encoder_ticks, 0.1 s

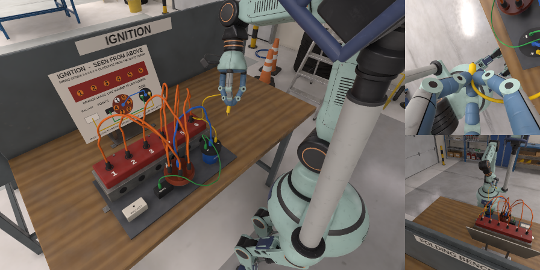R joints 8 -8 109 24 93 60, 275 63 1200, -30 43 -85, 25 -83 -50, 0, tips 0 -9 146, 8 4 147, -5 2 147. Torso joints 275. Base. Camera -6 593 1621, 43 -58 -69, -80 -60 1
2134,1960,3293,2316,3102,2727,0,0,-9,146,8,4,147,-5,2,147,275,0,0,2048

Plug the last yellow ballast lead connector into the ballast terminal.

2135,1960,3293,2317,3102,2727,0,0,-4,144,-1,0,143,3,-2,142,275,0,0,2048
